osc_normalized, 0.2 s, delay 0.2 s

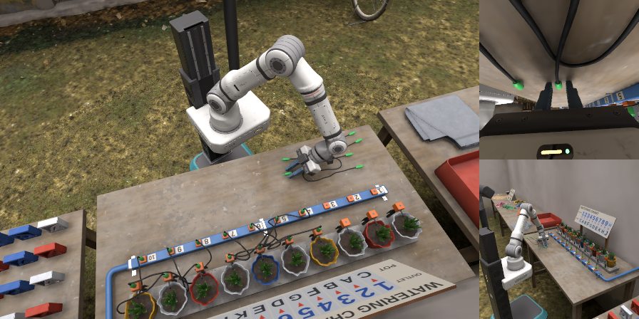R 468 58 17, -26 -66 -71, 94 -35 -1, 24. Base. Camera 802 -364 969, -45 26 -85, 56 83 -5

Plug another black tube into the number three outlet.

[0.000, 0.000, 0.000, 0.000, 0.000, 0.000, 0.99, 0.000, 0.000, 0.000]
